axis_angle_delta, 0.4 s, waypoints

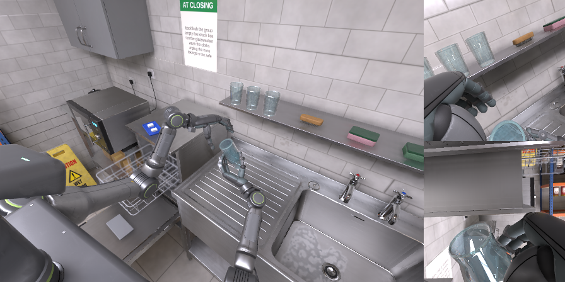R 798 19 267, 66 39 64, -11 90 -43, 63, tips 18 16 148, 25 97 149, 4 96 149, -15 95 144, -33 92 130. L 759 67 385, 27 -38 -88, -82 38 -42, 101, tips 18 4 148, 25 -115 149, 5 -115 149, -15 -116 145, -33 -117 126. Camera 95 -263 913, 70 40 -59, 49 -87 -1

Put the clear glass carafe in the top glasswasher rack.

right position: 0.0 0.0 0.1; gripper: 4.8; thumb: 0.0 3.0 -0.6; index: -0.1 -1.6 -0.2; middle: 0.0 -1.1 -0.2; ring: 0.0 -0.4 0.0; little: 0.0 0.0 0.0
left position: 1.2 -1.6 -3.5; gripper: 9.1; thumb: 0.0 -0.4 0.0; index: 0.0 0.6 0.0; middle: 0.0 0.7 0.0; ring: 0.0 0.7 0.0; little: 0.0 0.2 0.1
